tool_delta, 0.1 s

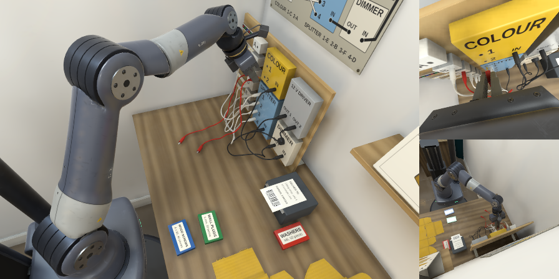R 150 448 653, 52 83 19, 34 -1 -94, 10. Base. Camera 719, 2 76 65, 100 -2 0

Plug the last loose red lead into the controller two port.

R500500500500500500490 B500500500
